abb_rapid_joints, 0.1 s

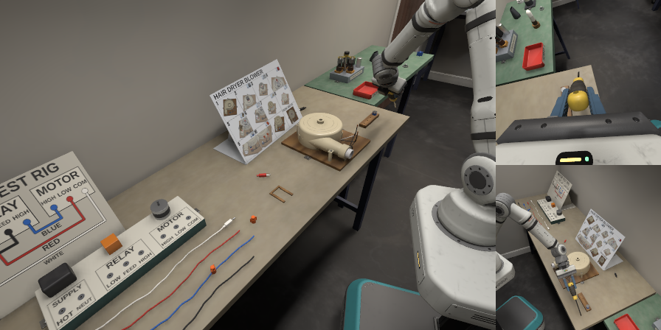R joints 60 29 113 -80 35 -50, 236 -567 173, -29 -65 -70, -86 50 -11, 32. Torso joints 555. Base. Camera 395 580 701, 31 -70 -64, -94 -33 -8
MoveAbsJ [60.4,28.9,112.7,-79.7,35.4,-49.9], vmax, fine, tool0;
g_MoveTo 32.3;
Set_torso [554.5];
Set_base [0.0,0.0,0.0];

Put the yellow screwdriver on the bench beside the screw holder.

MoveAbsJ [62.2,33.0,111.2,-83.5,34.4,-54.5], vmax, fine, tool0;
g_MoveTo 21.5;
